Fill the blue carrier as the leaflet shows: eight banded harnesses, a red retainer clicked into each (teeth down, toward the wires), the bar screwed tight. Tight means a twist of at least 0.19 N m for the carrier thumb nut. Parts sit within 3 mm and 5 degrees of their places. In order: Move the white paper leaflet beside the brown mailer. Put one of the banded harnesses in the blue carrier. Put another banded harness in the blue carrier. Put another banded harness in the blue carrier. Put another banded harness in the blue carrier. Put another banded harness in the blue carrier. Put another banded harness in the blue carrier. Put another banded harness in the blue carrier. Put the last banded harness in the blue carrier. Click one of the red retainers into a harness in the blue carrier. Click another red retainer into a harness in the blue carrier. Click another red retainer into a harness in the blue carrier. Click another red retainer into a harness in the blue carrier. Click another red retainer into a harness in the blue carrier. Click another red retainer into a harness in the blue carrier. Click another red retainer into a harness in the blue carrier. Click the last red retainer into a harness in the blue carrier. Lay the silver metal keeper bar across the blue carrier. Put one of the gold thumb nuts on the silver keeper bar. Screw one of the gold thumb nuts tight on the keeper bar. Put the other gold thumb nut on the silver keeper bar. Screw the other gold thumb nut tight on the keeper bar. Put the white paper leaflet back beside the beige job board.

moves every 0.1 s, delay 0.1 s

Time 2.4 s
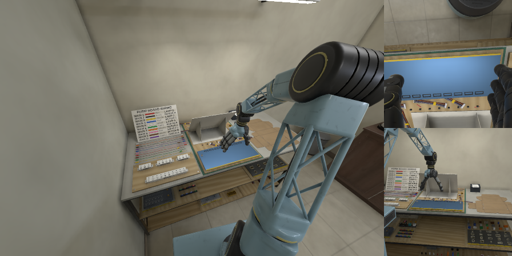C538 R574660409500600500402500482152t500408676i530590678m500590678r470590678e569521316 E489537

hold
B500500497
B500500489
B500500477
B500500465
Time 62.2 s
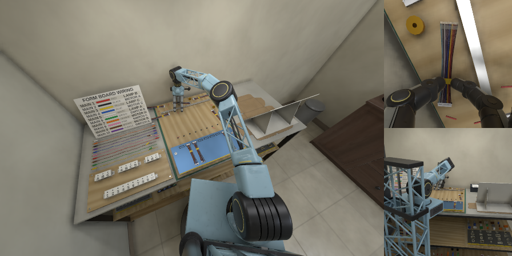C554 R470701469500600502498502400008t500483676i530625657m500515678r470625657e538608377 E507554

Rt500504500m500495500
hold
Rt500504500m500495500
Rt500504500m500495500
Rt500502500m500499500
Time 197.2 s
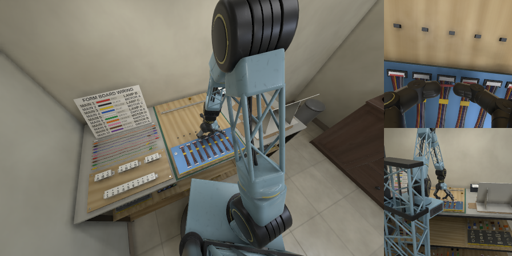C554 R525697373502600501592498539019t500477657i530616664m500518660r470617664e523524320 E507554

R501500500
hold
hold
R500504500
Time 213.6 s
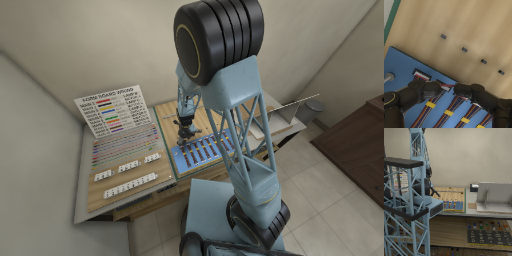C554 R490695364500600502570499571019t500477657i530615665m500519660r470616664e507524311 E507554

R505504489499533499500
R502504495499525500500
R501502498500513500500
hold
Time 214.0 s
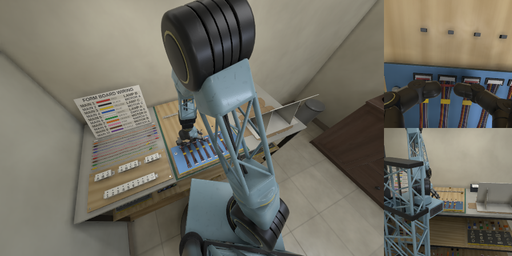C554 R492697360501600500593499537019t500477657i530615665m500519660r470616664e503524307 E507554

hold
R500504500
R500508500500499500500
R500511500
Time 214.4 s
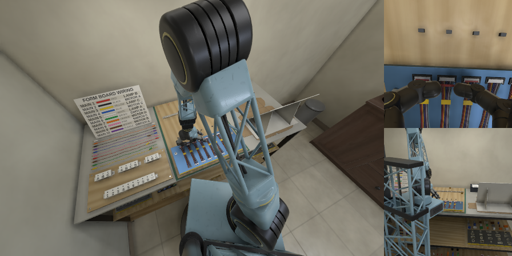C554 R492698360501600501593498536019t500477657i530615665m500519660r470616664e502525308 E507554

R500509500
R500506499
R500502500
hold
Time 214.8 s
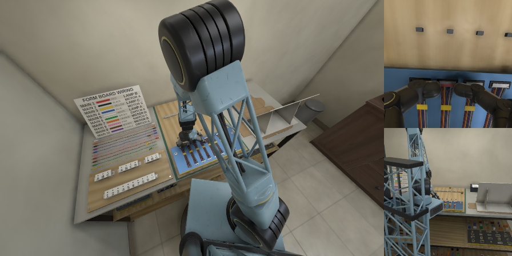C554 R491701360502600501593498537019t500477657i530615665m500519660r470616664e501527310 E507554

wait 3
Rm500499500
Rt500499500m500501500
hold
Rt500498500i500501500m500502500r500501500
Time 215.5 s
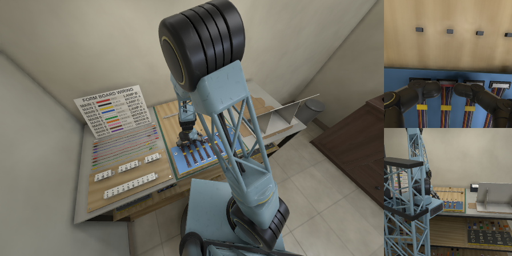C554 R491701360501600501593498537019t500477657i530615665m500519660r470616664e501527311 E507554

Rt500497500i500505496m500504500r500505496
Ri500506495r500506495
Ri500506495m500503500r500506495
Ri500505496r500504496
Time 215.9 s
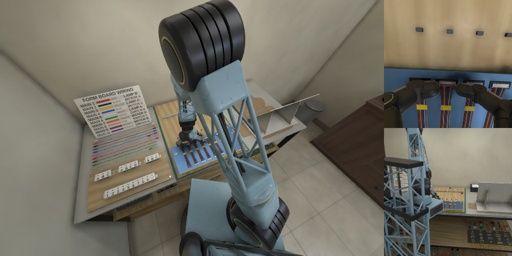C554 R491701360501600501593498537025t500474657i530619662m500523660r470620661e501527310 E507554

R500499500i500503497r500502498
R501497500r500502498
R507496503501500497500i500501499
R514496505502500495500i500505496
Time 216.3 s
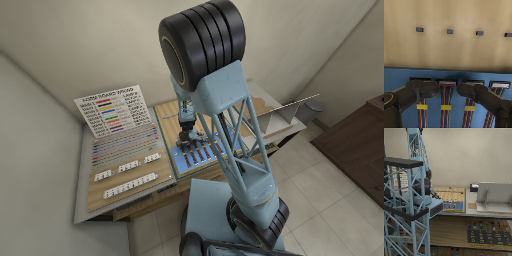C554 R491701360501600501593498537027t500474657i530622660m500524660r470624658e501527310 E507554

R516498507502501494500i500505496
R515500506502501495500i500502498
R509502504
R503503501501500498500i500501499
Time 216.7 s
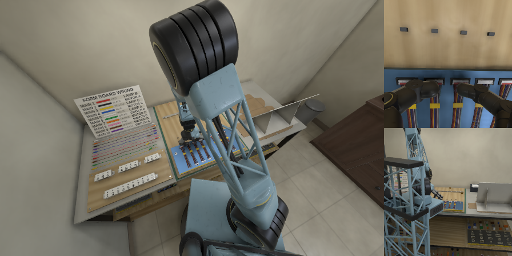C554 R497699362508600503593491536027t500474657i530625657m500524660r470625657e497527308 E507554

R501504500
R500505500
R500506500
R501507500t500500501
